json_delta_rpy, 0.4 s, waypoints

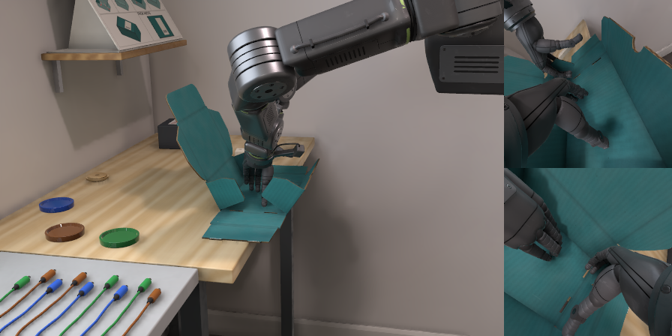R 516 -143 824, -35 -6 -93, 92 16 -36, 81, tips 13 -28 91, 17 70 105, 3 69 105, -10 71 103, -24 61 92. L 482 -27 793, 6 1 -100, -42 91 -2, 81, tips 13 8 104, 17 -87 105, 4 -89 105, -11 -91 102, -23 -87 86. Base. Camera 20 1153 1221, 37 -89 -28, -93 -37 -3

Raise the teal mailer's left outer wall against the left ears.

{"right": {"position": {"x": -39.2, "y": -4.2, "z": -2.7}, "rotation": {"roll": -3.3, "pitch": 18.8, "yaw": -1.4}, "thumb": {"thumb_x": -0.1, "thumb_y": 0.0, "thumb_z": 0.0}, "middle": {"middle_x": -2.4, "middle_y": -1.6, "middle_z": 1.5}, "ring": {"ring_x": -0.5, "ring_y": -3.7, "ring_z": -2.6}, "little": {"little_x": 0.1, "little_y": -0.1, "little_z": 0.0}}, "left": {"position": {"x": -0.5, "y": 2.1, "z": -7.0}, "rotation": {"roll": 0.5, "pitch": 0.4, "yaw": 0.1}, "thumb": {"thumb_x": 0.0, "thumb_y": 1.0, "thumb_z": -0.5}, "index": {"index_x": 0.1, "index_y": -1.4, "index_z": -0.8}, "middle": {"middle_x": -1.0, "middle_y": 0.1, "middle_z": 0.1}, "little": {"little_x": -0.3, "little_y": -0.2, "little_z": 0.0}}}
